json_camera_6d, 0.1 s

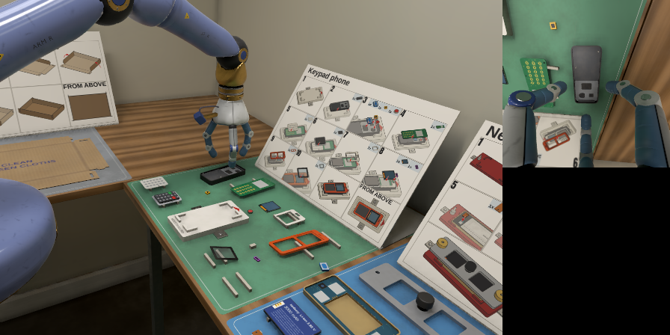R -54 -32 1013, -4 90 44, -19 -44 88, 67, tips 0 -42 146, 36 21 147, -36 21 147. Camera 1293, 7 -90 -44
{"arm": {"position": [-0.054, -0.032, 1.013], "rotation": [-0.981, 0.045, -0.189, -0.190, -0.440, 0.878], "gripper": 0.067, "thumb": [0.000, -0.042, 0.146], "index": [0.036, 0.021, 0.147], "middle": [-0.036, 0.021, 0.147]}}

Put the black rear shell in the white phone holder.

{"arm": {"position": [-0.050, -0.021, 1.027], "rotation": [-0.980, 0.024, -0.200, -0.190, -0.435, 0.880], "gripper": 0.068, "thumb": [0.000, -0.042, 0.147], "index": [0.036, 0.021, 0.147], "middle": [-0.036, 0.021, 0.147]}}
